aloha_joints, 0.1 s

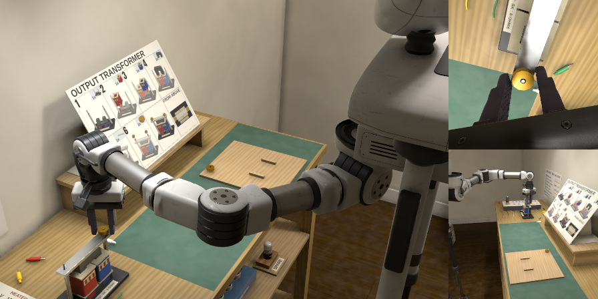R joints -67 96 90 83 84 91 45, 770 250 146, 0 1 -100, 87 49 0, 31. Torso joints 660. Base. Camera 16 1046 1016, 40 -75 -52, -88 -47 0
[-1.163, 1.679, 1.567, 1.444, 1.472, 1.592, 0.779, 0.28, 0.660, 0.000, 0.000, 0.000]

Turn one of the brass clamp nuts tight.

[-1.167, 1.692, 1.581, 1.450, 1.459, 1.573, 0.254, 0.28, 0.660, 0.000, 0.000, 0.000]
